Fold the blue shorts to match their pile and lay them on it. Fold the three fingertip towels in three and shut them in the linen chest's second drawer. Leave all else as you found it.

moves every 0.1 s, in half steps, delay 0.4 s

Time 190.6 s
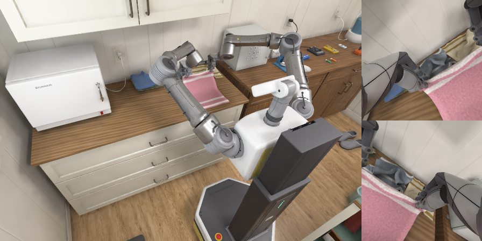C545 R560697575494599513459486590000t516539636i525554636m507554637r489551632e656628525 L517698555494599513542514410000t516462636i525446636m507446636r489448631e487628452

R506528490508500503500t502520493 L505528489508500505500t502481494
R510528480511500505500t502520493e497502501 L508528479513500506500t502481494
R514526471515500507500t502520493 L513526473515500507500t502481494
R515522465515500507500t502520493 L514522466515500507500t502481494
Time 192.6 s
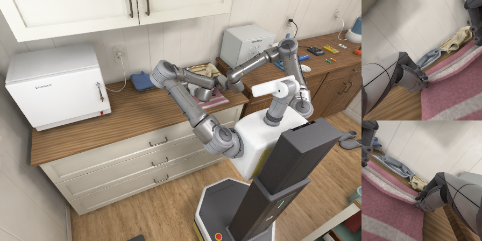C545 R569722556480588542463453580000t517539636i525555636m507555637r489551632e657638530 L526722536481588543536547420000t516462635i526446636m507445636r489448631e487635457

Rt499495498i500512501m500516500r500516501 Lt499504498i500489501m500488500r499483501
Rt498486498i500520500m500519499r500524500 Lt498513499i501480501m500484500r500479500
Rt497484499i500521499m500515499 Lt498515500i500479500m499486500r501485499
Rt498488500i499514498m500510499r500511499 Lt498511500i499483499m500488499r501491499
Rt499496500i499505499m500505499 Li499494499m500493500r500494500
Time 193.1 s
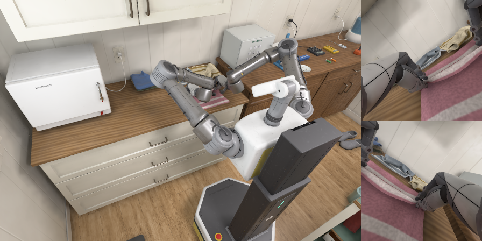C545 R569722556480588542463453580003t517539635i525557637m507559636r489558632e657638530 L526722536481588543536547419003t516462634i525444636m507441635r488441632e487635457

Rm500503500
hold
hold
hold
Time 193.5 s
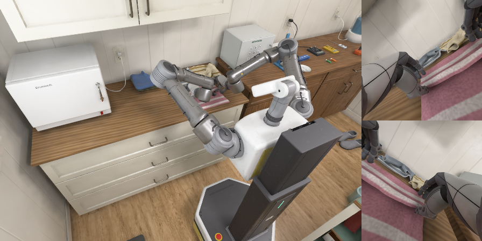C545 R569722556480588542463453580036t514524634i525577635m507576635r489577631e657638530 L526722536481588543536547419036t514476634i525422636m507424635r489425631e487635457

hold
R501496498 L499496497
R501494498 L499494497
R499492497 L501492498
R499490497 L501490498
R501488498 L501488498
R501482498 L501484498
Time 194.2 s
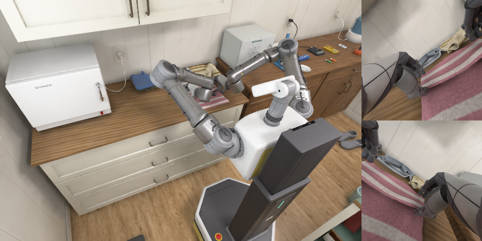C545 R569722556480588542463453580036t514525634i525577635m507577635r489577631e657637530 L526722536481588543536547420037t514476634i525423636m507423636r489423632e487635457

R501476498 L499478497
R503468495495500497500e506474487 L502466494495500497500
R505460492490500494500e512462481 L504458490490500494500
R509460487487500494500 L507460485487500494500
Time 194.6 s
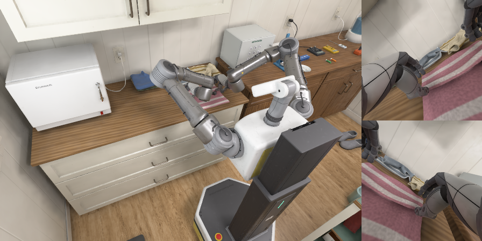C545 R569719556480588542463453580036t514525634i525577635m507577635r489577631e658636529 L526720536481588542536547419037t514476634i525423636m507423636r489423632e487633456

R510468480487500494500 L510468480487500494500
R514480474487500494500 L514480474485500493500
R517488466485500493500 L515490465485500493500
R519492455484500492500 L519492455485500493500
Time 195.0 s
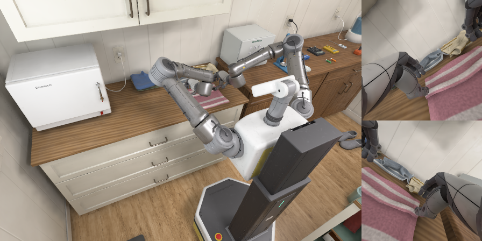C545 R570712554483592537461460583036t514525634i525577635m507577635r489577631e662629525 L527712534483591537538540417037t514476634i525423636m507423636r489423632e487627451

R522494447485500493500 L523494448485500493500
R523496448485500493500 L523496448485500493500e501484487
R523500453485500493500 L522498450485500493500
R521506456485500493500 L521504456485500493500
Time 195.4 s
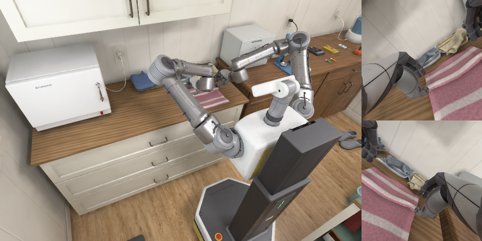C545 R574709548487595528460469586036t514525634i525577635m507577635r489577631e664625523 L530710528487595528540531414037t514476634i525423636m507423636r489423632e486624448

R518512457487500494500 L519512460487500494500
R516518460489500495500e497498501 L516520463489500495500
R515522465489500495500 L515524465489500495500
R515524469489500495500 L513524468489500495500
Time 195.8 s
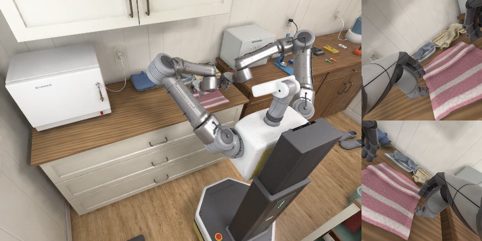C545 R579709537492598518459481589036t514525634i525577635m507577635r489577631e668622521 L535709516492598518541519411037t514476634i525423636m507423636r489423632e486620444

R512522474493500496500 L512522474492500497500
R507512485497500498500 L508512484
L502502494498500499500
hold
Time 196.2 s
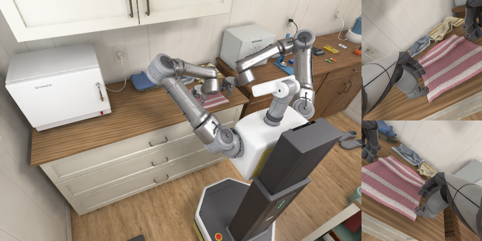C545 R583715528496600508458491590036t514525634i525577635m507577635r489577631e668623521 L539715508497600508542509410037t514476634i525423636m507423636r489423632e486621445

hold
R499508497 L501508498
R499518497 L504518498
R498524499 L504524498
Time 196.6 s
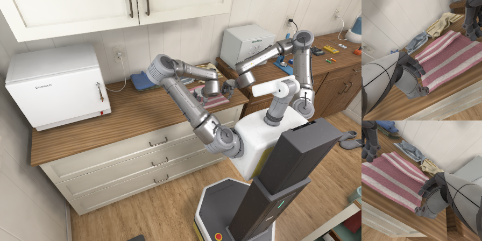C545 R584716526497600506458493591036t514525634i525577635m507577635r489577631e667623521 L540716506497600506542507409037t514476634i525423636m507423636r489423632e486622446

R498524499 L502524497
R499524497 L502524497
R500526496 L504526498
R499524497 L504524498e506514516
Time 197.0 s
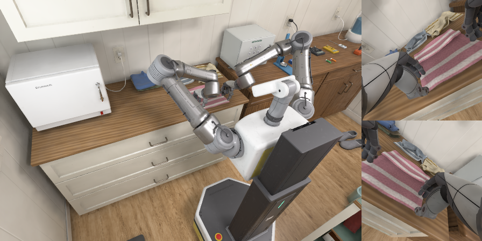C545 R583720526497600506458493591036t514525634i525577635m507577635r489577631e666625523 L540720506497600506542507409037t514476634i525423636m507423636r489423632e486624448

R499520497e487510506 L502518497e506510513
L502508497e503504507
R499504497 Lt500499501e500506504
hold
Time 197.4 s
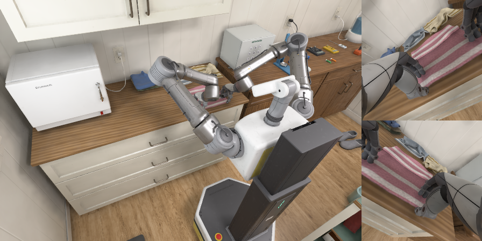C545 R583725526497600506458493591036t514525634i525577635m507577635r489577631e664628525 L541725506497600506542507409037t514476634i525423636m507423636r489423632e486627451

hold
Rt500501500m500498500r500498500 Lt500499500i500503500m500502500r500502500
Rt501504500i500496500m500495500r500495500 L500506500t501496500i500506500m500506500r500506500
Rm500495500r500495500 Lt501495500i500506500
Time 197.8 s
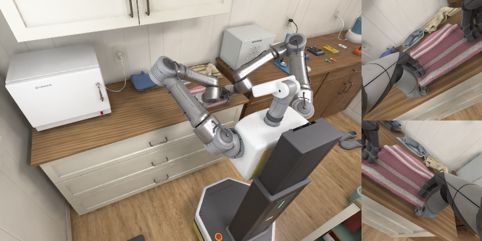C545 R583726526497600506458493591035t514525634i525577635m507577635r489577631e662629525 L541726505497600506541507409036t514475634i525423636m506423636r489423632e487628452

Ri500496500m500495500r500495500 Li500507500m500506500r500506500
Rt501504500i500496500m500495500r500495500 Lt501494500i500507500m500506500r500506500
Rt501504500i500496500m500495500r500495500 Lt501493500i500507500m500506500r500506500
Ri500496500m500495500r500495500 Li500507500m500506500r500506500
Rt501505500i500496500m500495500r500495500 Lt501492499i500507499m500506499r500506500
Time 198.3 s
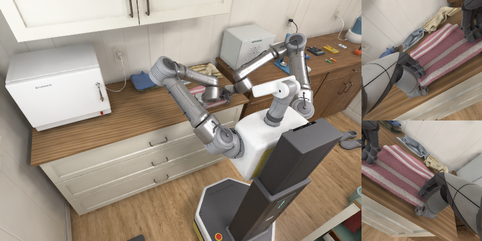C545 R583726525497600506458493591030t515527634i525573635m507573635r489572631e662629525 L541726505497600506541507409030t515474635i525428636m506428636r489428632e487628452

Rt501505500i500496500m500495500r500495500 Lt502491499i500508499m500506500r500506500
Rt501506500i500496500m500494500r500495500 Lt502491499i500507499m500505500r500506500
Rt501506500i500496500m500494500r500495500 L498506499i500506500m500505501r500506500
Rt501506500i500496500m500494500r500495500 Lt501494500i499506500m500505500r500506500
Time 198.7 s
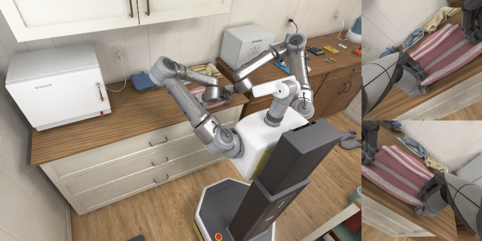C545 R583726525497600506458493591025t515528634i525569635m507568636r489567631e662629525 L541726505498600506541506409022t515472635i525434636m506434636r489434632e487628452

Rt501506500i500496500m500494500r500495500 Lt501494500i499506499m500505500r500506499
Rt501506500i500496500m500494500r500494500 Lt501494500i500506499m500505500r500505499
Rt501507499i500496500m500494499r500494500 Li500501500m500505500
Rt501507499i500495500m500494499 Lt501492498i499504499m500502499
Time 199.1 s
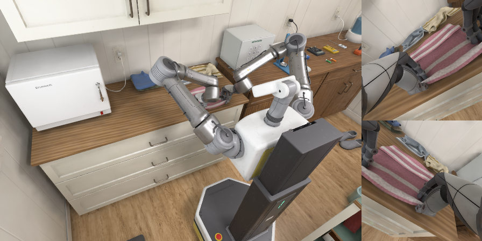C545 R583726526497600506458493591015t516532635i525565635m507562636r489561632e662629525 L541726506497600506542507409007t516465635i525442636m507441635r489442632e487628452

Rt501507499i500495500m500499499 Lt502486496i498507497m499504498
Ri500495500 Lt502481494i497510496m499505497
Rt501503499i500494499 Lt502482494
Rt501506499i500497499 Lt502482494
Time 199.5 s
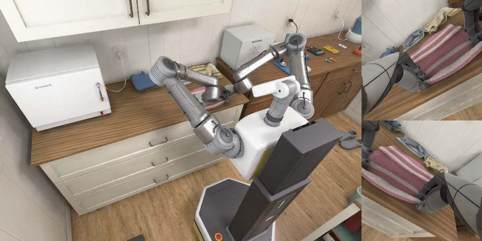C545 R583726526497600507458493591005t516537635i525560635m507556636r489554632e662629525 L541726506497600507542507409002t516463636i526446636m507445636r489448631e487628452

Rt501511497i499495498m499496499 Lt502482494
Rt502516495i498493497m499495498 Lt502483494
Rt502517494i498492496 Lt502483494
Rt502517495 Lt502483494
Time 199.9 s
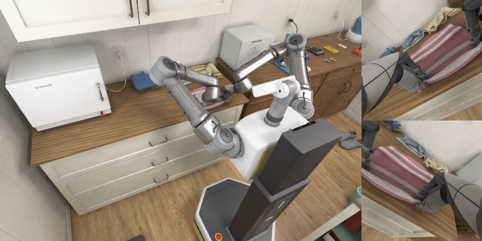C545 R583726526497600507458493591002t516538635i525556636m507557635r489552632e662629525 L541726506497600507542507409000t516461635i525445636m506445635r489449631e487628452

Rt502517495 Lt502482495
Rt502516495i498491497 Lt502482495i498510496
Rt502516495 Lt502482495
Rt502516495 Lt502483494
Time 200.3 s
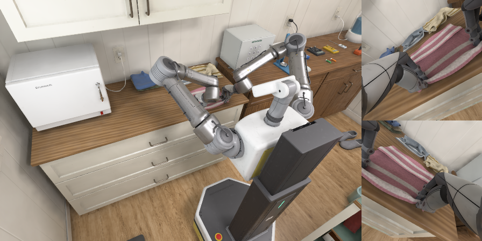C545 R583726526497600507458493591001t517540635i526557636m506556635r489552632e662629525 L541726506497600507541507409000t516462635i525446636m506445635r489449631e487628452

Rt502516495 Lt502483494
Rt502516495 Lt502483494
Rt502516495 Lt502483494
Rt502516495 Lt502483494
Rt502516495 Lt502483494
Rt502516495 Lt502483494
Rt502516495 Lt502482495
Rt502516495 Lt502482495
Rt502516495 Lt502482494
Rt502516495 Lt502483494
Rt502516495 Lt502483494
Rt502516495 Lt502483494
Rt502516495 Lt502483494
R501502498t502516495 L499504497t502483494
R502492501498500499500t502516495 L499494497t502483495
R502482501497500498500t502516495 L498482499498500499500t502482495
R502472501t502516495m500494498 L499472502497500498500t502483495
R499468502498500499500t502516495 L498468503t502483494
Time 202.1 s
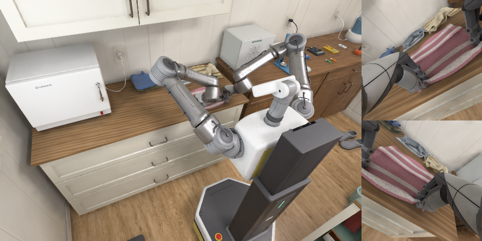C545 R583726526497600507458493591000t517540635i526556636m506556635r489552632e662629525 L541726506497600507542507409000t516461635i525446636m506445635r489449631e487628452

R498468503498500499500t502516495 L497468505498500499500t502483494
R497470508497500498500t502517495 L496470507497500498500t502483494
R496468514492500497500t502517495 L494470513492500497500t502483495
R493468515490500496500t502517494 L492470516490500496500t502483495
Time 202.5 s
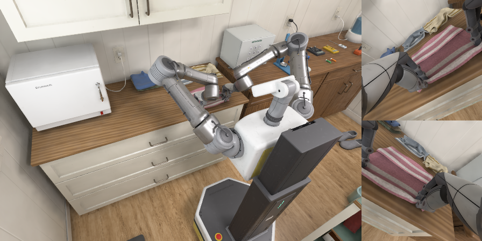C545 R583722526498600505458495591000t517540635i526556636m507556636r489552632e665626523 L540722506498600505542505409000t517461635i525445636m506445636r489449631e486625449

R492470521489500495500t502517494i497490496m499494497 L490470520490500494500t502483495
R488472526489500495500t502517494 L488472523488500492500t502483494
R486476529489500495500t502517494 L486476526487500494500t502483494
R485482531487500494500t502517494 L486480529487500494500t502483494e498506503
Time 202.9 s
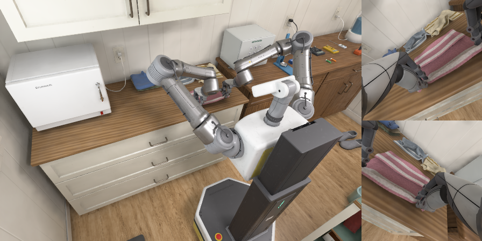C545 R582715529500600501458499591000t517540635i526556636m507556636r489552632e668623521 L539716509500600501542501409000t517461635i525445636m506445636r489449631e485623445

R483484534485500493500t502517494 L484484533487500494500t502483494
R484486537487500494500t502517495e482512510 L483486534487500494500t502483494
R484490537487500494500t502518495i498491497e481514511 L482490536487500494500t502483494
R484492537487500494500t502518495e477520514 L482492536488500492500t502483494
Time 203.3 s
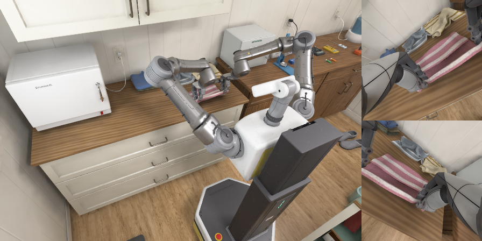C545 R580710534503600493458508591000t517540635i525556636m506556636r489552632e669624521 L537711513504600492542492409000t517461635i525445636m506445636r489449631e483623444

R484498537487500494500t502517494e473524516 L484498537488500492500t502483494
R484502537485500493500t502518494i498490497m500493498e469526518 L485502535485500493500t502482494
R484508537485500493500t502518494 L483508534485500493500t502482494
R484512537487500494500t502518494 L483512534487500494500t502482494
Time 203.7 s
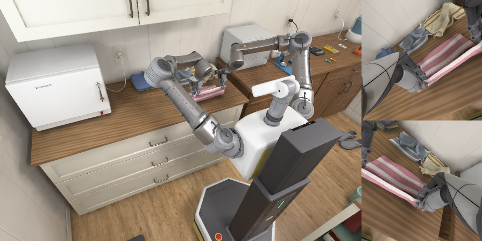C545 R576708541509598482459520589000t517540636i525556636m506556636r489552632e666626523 L534708521508598482541480411000t516461635i525446636m506446635r489449631e483626446

R484514533487500494500t502519494i497490496 L482514531487500494500t502482494
R485514531487500494500t502519494 L486514529487500494500t502482494
R486516529490500496500t502519494 L487514527492500495500t502482494
R488516526494500498500t502519494 L489516524493500496500t502482494
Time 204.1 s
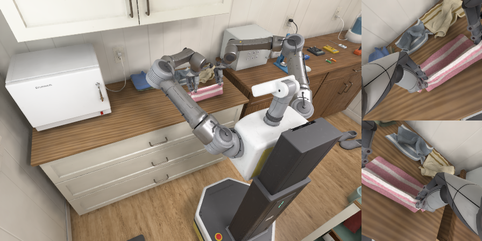C545 R573708550514595471461532586000t517539636i526555636m507555636r489552632e660631527 L530708529514595471540468414000t516462635i525446636m506446635r489449631e484632451

R490518522494500498500t502519494 L489518521495500497500t502482494
R492520521495500497500t502519494 L490520520494500498500t502482494
R490520520495500497500t502519494 L491522518494500498500t502482494
R491522518495500497500t502519494 L491522518495500497500t502482494
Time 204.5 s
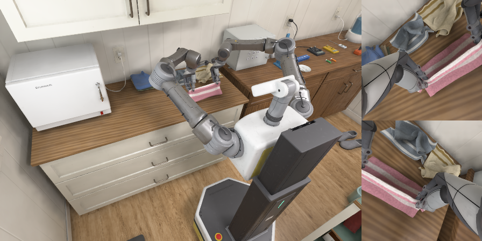C545 R569712558518590461462543582000t517539636i525555636m507555636r489552632e651639530 L527712536518590461538457418000t516462635i525446636m506446635r489449631e486640459

R493522515497500498500t502519494 L493522515497500498500t502482494
R494518513497502498500t502519494 L494518510497500498500t502482494
R498510506t502519494 L497510505t502482494
R500502500500500500500t502519494 Lt502482494
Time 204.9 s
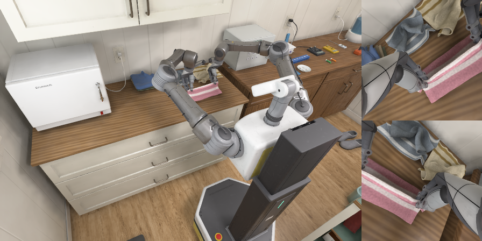C545 R567716562520588457463547580000t517539636i525555636m507555636r489552632e647643532 L525716540520588457537453420000t516462635i525446636m506446635r489449631e488644463

Rt502519494 Lt502482494
Rt502519494 Lt502482494
Rt502519494 Lt502482494
Rt502519494 Lt502482494
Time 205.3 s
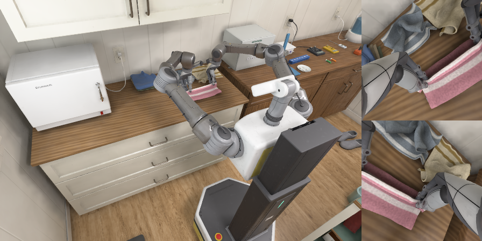C545 R566720565521586454464550579000t517539636i525555636m507555636r489552632e643647533 L523720543521586455536450421000t516462635i525446636m506446635r489449631e490649465

Rt502516495i499493498m500497498r500502500 Lt502485495i498507497m500502499r500498501
Rt500501498i500507501m500509500r500508500 Lt500496498i500496500m500493500r500491501
Rt497485499i501522501m500521500r500529502 Lt499507499i501484501m500484501r500478502
Rt497478499i500524500m499524499r500529500 Lt498512499i500482501m500481501r500483500
Rt497479499i499519499m499516499 Lt498514500i499482500m500486500r500491499
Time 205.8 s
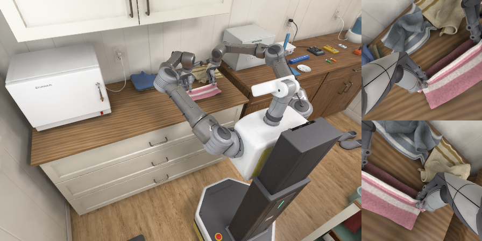C545 R566720565521586454464550579000t517539636i525555636m507555636r489552632e643647533 L523720543521587455536450421000t516462635i525446636m506446635r489448631e490649465

Rt498490499i499511498m500510499 Lt499507500i499491499r500494499
Ri499505499 Li499497499
hold
Lr500498500
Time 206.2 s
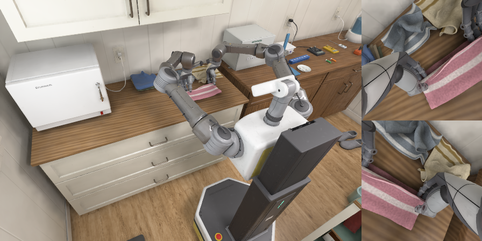C545 R566720565521587454464550579036t514524635i526576637m506576636r489579632e643647533 L523720543521587455536450421023t515469634i526430636m506429636r489430632e490649465

hold
R501496498
R500496500 L498496499
R499494502 L499494502
R498492503 L499492502
R498490503 L498490503
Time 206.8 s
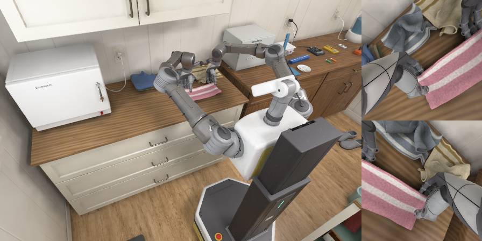C545 R566720565521586454464550579049t513518634i525583635m507583635r489583631e643647533 L523720543521587455536450421032t515474634i524425635m506425635r489424632e490649465

R497488505 L496488507
R496486507 L496486510
R495484508 L496484510
R497476508503500502500 L496476507503500502500
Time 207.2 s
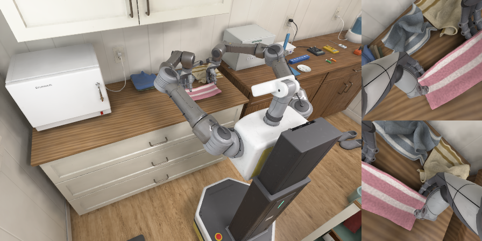C545 R565719566521586454464550579049t513518634i525583635m507583635r489583631e643647533 L523719544521587455536450421032t515474634i524425635m506425635r489424632e490648466

R500466500510500504500 L499466502508500505500
R504458493515500507500 L502458497515500507500
R506456487518500509500e526462488 L503456492518500509500
R508458484520500510500 L506458487521500508500e493458474
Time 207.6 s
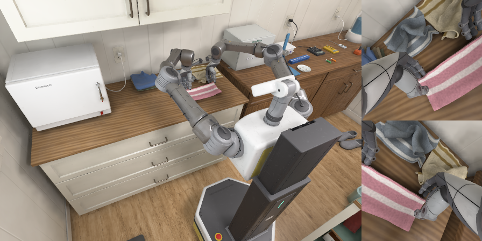C545 R564717568521586454464550579049t513518634i525583635m507583635r489583631e641647532 L522717546521587455536450421032t515474634i524425635m506425635r489424632e491648467

R511460476521500508500 L510462478521500508500e488454466
R514464466521500508500 L514464466520500510500
R519468460520500510500 L518468457520500510500
R521474456518500509500 L521474452519500507500
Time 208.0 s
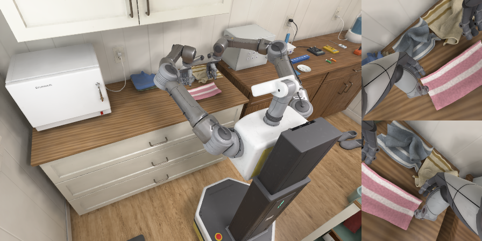C545 R564709568517591463462540583049t513518634i525583635m507583635r489583631e646640531 L522709547517592464538460417032t515474634i524425635m506425635r489424632e490642463

R519480455516500508500 L524480451517500506500
R514488466511500505500 L518488461511500505500
R507494485
R502500497500500500500 L502500497
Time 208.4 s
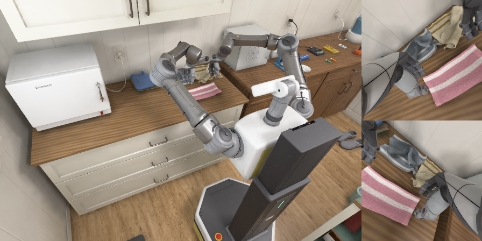C545 R567701562510597479460524588049t513518634i525583635m507583635r489583631e656630526 L524702541510597479541477412032t515473634i524425635m506425635r489424632e487630454

hold
hold
hold
L500496496
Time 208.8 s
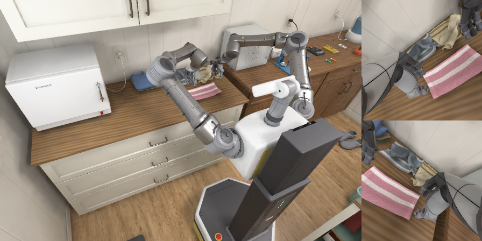C545 R570699555506599487459514590049t513518634i525583635m507583635r489583631e662625523 L528699534506599488541487410032t515474634i524425635m506425635r489424632e485625447

R501496498 L502496497
R501496498
hold
hold
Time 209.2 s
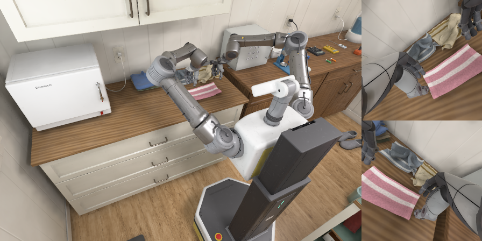C545 R570699556506599487459514590049t513518634i525583635m507583635r489583631e662625523 L528699534506599487541486410032t515474634i524425635m506425635r489424632e485625448

L502510501503500502500t499504500i500497500m500496500r500497500
L502526504507500504500t499506500i500494500m500493500r500494500
L504536505507500504500
L506540506510500504500
